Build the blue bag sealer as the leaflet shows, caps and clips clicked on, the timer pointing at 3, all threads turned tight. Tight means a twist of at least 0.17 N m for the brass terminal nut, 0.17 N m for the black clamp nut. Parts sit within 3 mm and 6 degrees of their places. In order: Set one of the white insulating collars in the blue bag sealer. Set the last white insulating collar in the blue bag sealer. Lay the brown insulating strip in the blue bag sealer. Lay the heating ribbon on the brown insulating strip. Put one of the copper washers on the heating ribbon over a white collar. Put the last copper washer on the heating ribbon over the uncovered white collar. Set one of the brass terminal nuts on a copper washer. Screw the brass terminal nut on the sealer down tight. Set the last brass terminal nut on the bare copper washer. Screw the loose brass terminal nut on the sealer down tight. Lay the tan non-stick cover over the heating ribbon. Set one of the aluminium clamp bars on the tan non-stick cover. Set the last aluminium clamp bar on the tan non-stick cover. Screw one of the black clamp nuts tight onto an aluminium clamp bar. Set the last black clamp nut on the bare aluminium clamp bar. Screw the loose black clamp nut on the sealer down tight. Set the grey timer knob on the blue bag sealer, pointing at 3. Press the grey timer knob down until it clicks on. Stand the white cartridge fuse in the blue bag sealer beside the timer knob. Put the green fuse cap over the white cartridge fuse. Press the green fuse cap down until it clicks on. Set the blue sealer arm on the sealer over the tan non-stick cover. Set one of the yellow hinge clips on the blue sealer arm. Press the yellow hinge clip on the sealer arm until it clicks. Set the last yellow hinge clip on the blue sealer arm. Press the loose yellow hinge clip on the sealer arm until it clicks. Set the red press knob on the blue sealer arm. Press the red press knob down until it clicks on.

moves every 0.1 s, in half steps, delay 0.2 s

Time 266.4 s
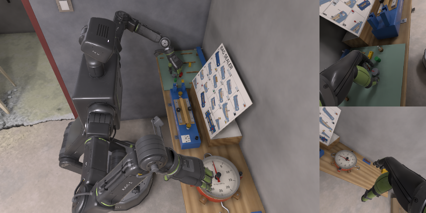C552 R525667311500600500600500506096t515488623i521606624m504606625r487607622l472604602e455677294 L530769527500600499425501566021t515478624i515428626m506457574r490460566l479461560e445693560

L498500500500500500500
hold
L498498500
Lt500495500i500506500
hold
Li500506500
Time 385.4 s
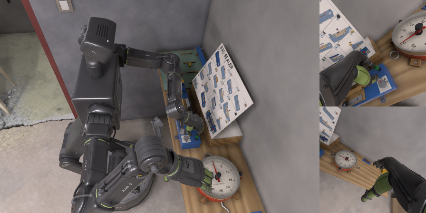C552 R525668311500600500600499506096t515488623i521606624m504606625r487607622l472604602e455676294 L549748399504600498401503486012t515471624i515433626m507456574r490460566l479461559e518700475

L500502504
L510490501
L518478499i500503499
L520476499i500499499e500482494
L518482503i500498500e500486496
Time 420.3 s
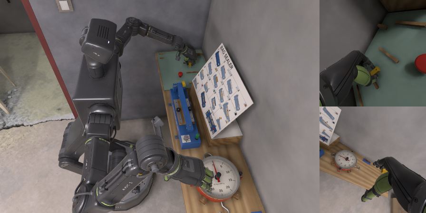C552 R525668311500600500600500506096t515488623i521606624m504606625r487607622l472604602e455677295 L559770555505597525401502514007t515470624i515438626m506457574r490460566l478461559e461701557

Lt501495499i501506498m500500499r500500499
Lt502489497i502511496m500500497r500500497l501499498
Lt502485495i502513495
Lm500500497r500500497l501499497
Lt501486496i502513496m500500497r500500497
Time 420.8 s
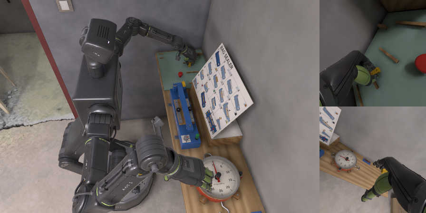C552 R525668311500600500600500506096t515488623i521606624m504606625r487607622l472604602e455677295 L559770555505597525401502514004t515469624i516442625m506456573r490460565l479461559e461701557

Lm500500497r500500497l500500498
Li502513495m500500497r500500497l500500498
Lm500500497r500500497l500500498
L498492500
L498482500t502486496m500500497r500499498l500499498
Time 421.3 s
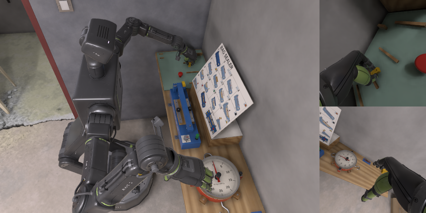C552 R525668311500600500600500506096t515488623i521606624m504606625r487607622l472604602e455677295 L559770555505597525401502514003t515468624i516442626m506456569r490460560l479460555e461701557

L498468498
L494456492m500500497r500499498l500499498
L486454471500496500500
L477460445500492500500e486484505
L468466424500490500500m500499499r499499499l500499499
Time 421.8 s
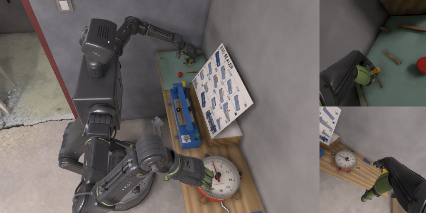C552 R525668311500600500600500506096t515488623i521606624m504606625r487607622l472604602e455677295 L559764555505597525401502514003t515468624i516442625m506456565r490459558l478459552e460699557

L465466412500490500500
L463466408500490500500
L461466408500488500500r500498500
L461466408500488500500
L463468408498488502500
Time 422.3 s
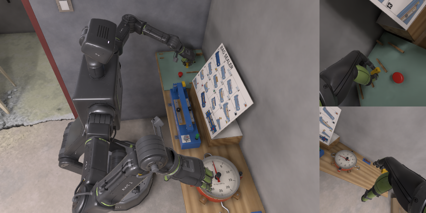C552 R525668311500600500600500506096t515488623i521606624m504606625r487607622l472604602e455677295 L549754532503597525400502504004t515468624i516442625m507455563r490458556l478458551e458697558

L463468406498490502500e547488487
L463466408500490500500e553486483
L463466408500488500500e563492475
L461468408500488502500
L463470410500490502500
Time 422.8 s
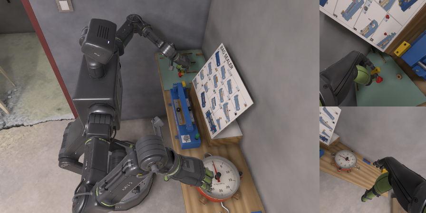C552 R525668311500600500600500506096t515488623i521606624m504606625r487607622l472604602e455677295 L539745506501597525400502493004t515468624i516442625m507455563r490457556l478458551e470695554

L465470416500490502500
L470476430500490500500
L479488451500494500500
L485504473
L492518492500498502500e513502489
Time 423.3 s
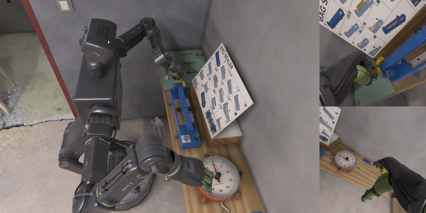C552 R525668311500600500600500506096t515488623i521606624m504606625r487607622l472604602e455677295 L530738484498597525401502484004t515468624i516442625m507455563r490457556l478458551e489693542

L496520502
hold
hold
hold
hold
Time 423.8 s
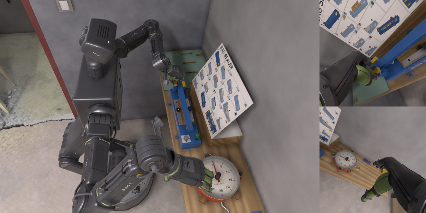C552 R525668311500600500600500506096t515488623i521606624m504606625r487607622l472604602e455677295 L528741482497597525402501483004t515468624i516442625m507455563r490457556l478458551e491694541

hold
L498500504
hold
hold
hold
L498504504
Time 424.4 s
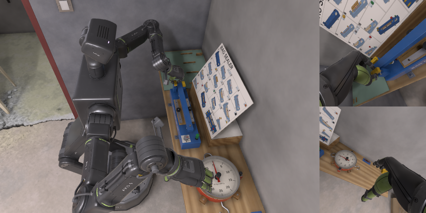C552 R525668311500600500600500506096t515488623i521606624m504606625r487607622l472604602e455677295 L528741482497597525402501483004t515468624i516442625m507455563r490457556l478458551e491694541

L498508504
L498506504
hold
hold
hold
L496500502500498500500
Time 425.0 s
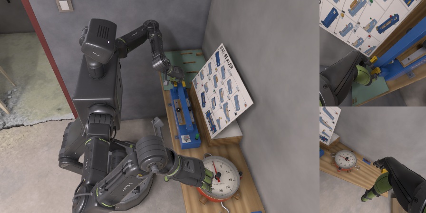C552 R525668311500600500600500506096t515488623i521606624m504606625r487607622l472604602e455677295 L528743482497597525401501483004t515468624i516442625m507455563r490457556l478458551e490695542

L496502500
L498504500
L498506502
hold
hold
Lt502489497i502509497
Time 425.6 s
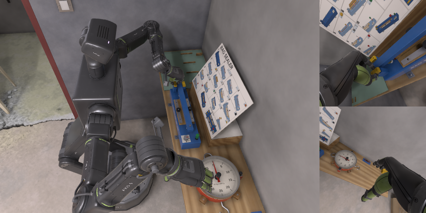C552 R525668311500600500600500506096t515488623i521606624m504606625r487607622l472604602e455677295 L528744482497597525402501482004t515468624i516442625m507455563r490457556l478458551e491696541

Lt501496499i501503499
Lt500501500i500499500
Lt500503500i499497500
Lt500504500i499497500
hold
Lt500501500i500498500
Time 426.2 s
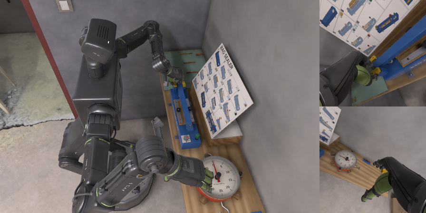C552 R525668311500600500600500506096t515488623i521606624m504606625r487607622l472604602e455677295 L528744482497597525402501482007t515470624i516440625m507455563r490457556l478458551e491696541

Lt500499500i500498500
Li500498500
hold
Li499498500
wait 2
L498488502498498498500
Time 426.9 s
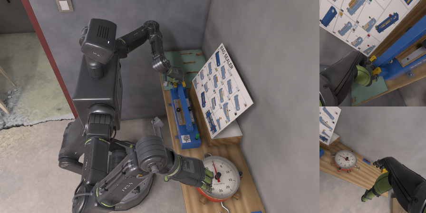C552 R525668311500600500600500506096t515488623i521606624m504606625r487607622l472604602e455677295 L528744482496597525402501482010t515471624i515437625m507455563r490457556l478458551e491696541

L498478502496498498500
L492480502490494497500i500499500m500502503r500502503l501502502
L488488501484490497500t500501500m500501503r500501503l500501503
L482494503476488495500m500501507r500502506l501502506
L480498503472486492500i500499500m500500506l500501504
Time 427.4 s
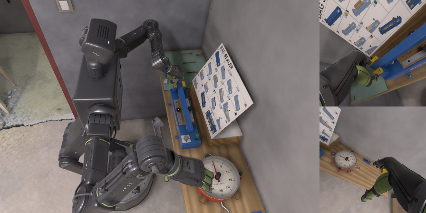C552 R525668311500600500600500506096t515488623i521606624m504606625r487607622l472604602e455677295 L527741482497598520402502478010t515471624i515436625m507456564r490458558l478459552e490695542

L482502503474488493500m500500504
L488504501480490495500m500500502r500500502l500500502
L492510502490494497500m500500502r500500502
L494518500r500500502
L496522500m500500502r500500502l500500501
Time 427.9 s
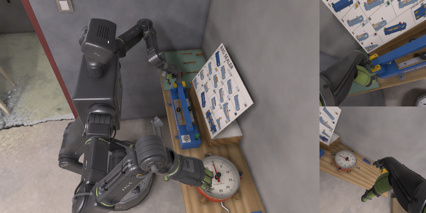C552 R525668311500600500600499506096t515488623i521606624m504606625r487607622l472604602e455677295 L524742481502600499405501468011t515472624i515434625m507457571r490459564l478460558e481698548

L494528500i500500501m500500502
L492534502r500501501l501500501
L492540502
Li500499502
L492538500l500501501
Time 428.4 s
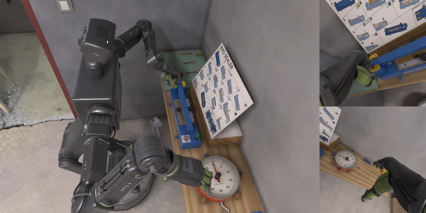C552 R524668311501600500600499506096t515488623i521606624m504606625r487607622l472604602e455677295 L524743481506600499406505467010t515472624i515436624m507457574r490460566l479460559e480699549

L494526500i500498502
L496514502e504494496
L504496504e502488500
L510482505e502486502
L520476507e502484500
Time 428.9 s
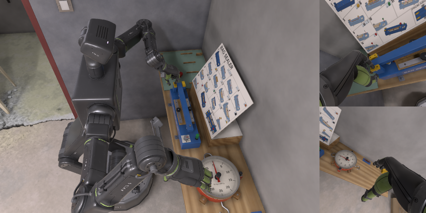C552 R525668311501600500600499506096t515488623i521606624m504606625r487607622l472604602e455677295 L524742481503600499405503468011t515472624i515435626m507457574r490460566l479461560e480698549

L522480509i500501499
L514488507
L502496504
hold
hold
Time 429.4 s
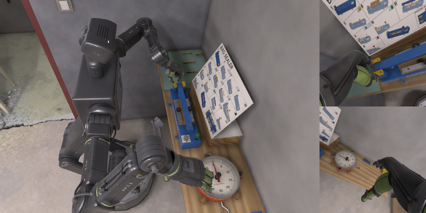C552 R525668311500600500600500506096t515488623i521606624m504606625r487607622l472604602e455677295 L528738482501600499405501468011t515472624i515435625m507457574r490460566l479461560e481695549

L501502514t500507500i500493500
L506508530500504500500t500510500i500490500
L511518555500506500500
L516524575500508500500
L521528589500510500500
L523532595500512500500
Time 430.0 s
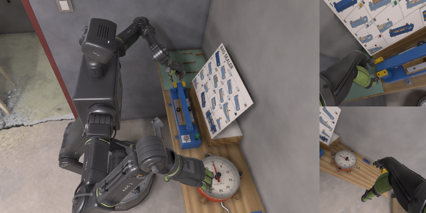C552 R525668311500600500600500506096t515488623i521606624m504606625r487607622l472604602e455677295 L530741489501600499405501470023t515480624i515427625m507457574r490460566l479461560e474696552

L523532595500510498500
L523530593500510498500
L521530591500510500500
L519532585500510500500
L515536561
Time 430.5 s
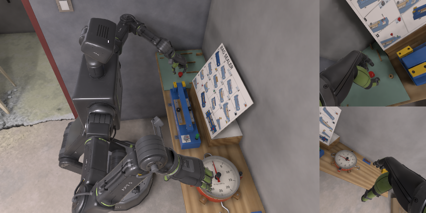C552 R525668311500600500600499506096t515488623i521606624m504606625r487607622l472604602e455677295 L537750516501600499402501480025t515482624i515425625m507457574r490460566l479461560e451697559

L508540534500504498500
L503538514
L500528504
L498516498500500500500
hold
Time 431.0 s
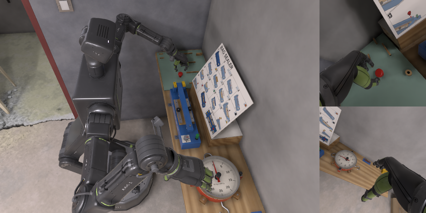C552 R525668311500600500600500506096t515488623i521606624m504606625r487607622l472604602e455677295 L540759528501600499401501485025t515482624i515425625m507457574r490460566l479461560e448697560

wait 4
L500498500
hold
hold
hold
L500504500
L500512500
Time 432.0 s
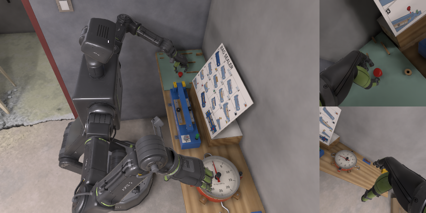C552 R525668311500600500600500506096t515488623i521606624m504606625r487607622l472604602e455677295 L540761528501600499401501485025t515482624i515425625m507457574r490460566l479461560e449698560

L498518500
L498520500
L498516502
L498512502
hold
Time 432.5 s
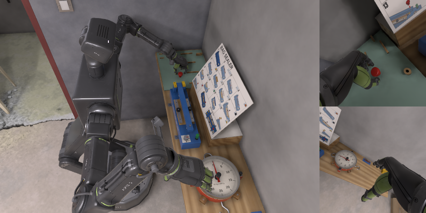C552 R525668311500600500600500506096t515488623i521606624m504606625r487607622l472604602e455677295 L540766528501600499401501485025t515482624i515425625m507457574r490460566l479461560e450699559

hold
hold
Lt500495500i500504500
hold
Li500504500
Lt500496500i500504500
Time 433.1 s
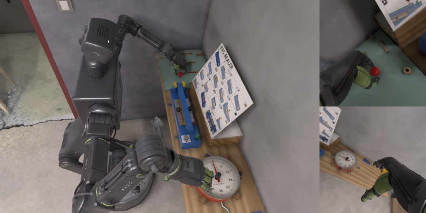C552 R525668311500600500600500506096t515488623i521606624m504606625r487607622l472604602e455677295 L540767528501600499401501485022t515480624i515427625m507457574r490460566l479461560e450699559

Li500504500
Lt500497500i500504500
Lt500497500i500505500
Lt500496499i500504499l500500499
Lt501491498i501509498m500500497r500499498l501499498
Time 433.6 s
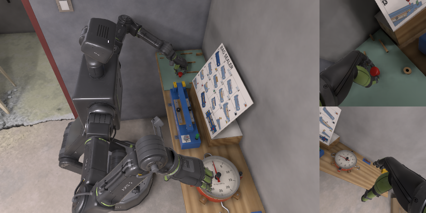C552 R525668311500600500600500506096t515488623i521606624m504606625r487607622l472604602e455677295 L540767528501600499401501485016t515475624i515432626m507457574r490460566l479461560e450699559

Lt501486496i502513496r500500497l501500497
Lt501487497m500500497r500500497l501499497
Lt501486497i502514496m500500497r500500497
Lm500500497r500500497l501500498
Lm500500497r500500497l500500498
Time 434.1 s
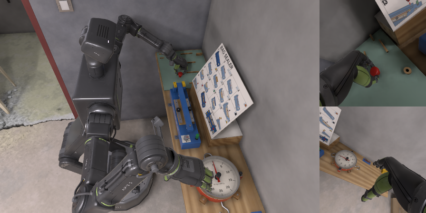C552 R525668311500600500600500506096t515488623i521606624m504606625r487607622l472604602e455677295 L540767528501600499401501485014t515474624i516433625m507457571r490460563l479461557e450699559

Lm500500497r500500497l500500498
L500494500
L500484500m500500497r500499497l500499498
L498464496
L498442492
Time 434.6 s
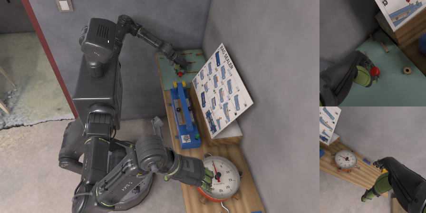C552 R525668311500600500600500506096t515488623i521606624m504606625r487607622l472604602e455677295 L541765527501600499401501485013t515474624i516433625m507457566r490460559l479460553e450699560

L499430474m500499498r499499499l500499498
L501430444
L504432422e544494494
L505434414m500499499r500498499e559488489
L503440410
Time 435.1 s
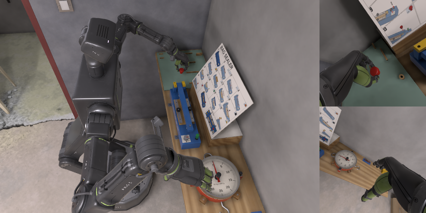C552 R525668311501600500600499506096t515488623i521606624m504606625r487607622l472604602e455677295 L541750519502600499401501485014t515474624i516433625m507456563r490459557l478459551e451697559

L503446406
L503456402
L504468398500500500500
L504478394
L504486392e593488441
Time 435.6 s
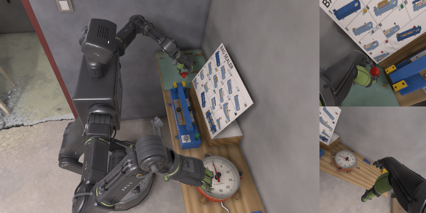C552 R525668311500600500600500506096t515488623i521606624m504606625r487607622l472604602e455677295 L542736493501600499401501485014t515474624i516433625m507455562r490457556l478458551e470695554

L504490394
L504492394
L502494394500500498500
L502494394
L502492394e565488405
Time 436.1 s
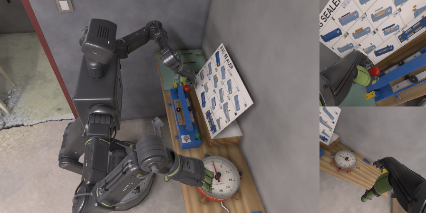C552 R525668311500600500600500506096t515488623i521606624m504606625r487607622l472604602e455677295 L543733463501600499401501485014t515474624i516433625m507455562r490457556l478458551e495693537

L502492394
L502492394498500498500
L502490394
L502494396e532486394
L501494400e520462395
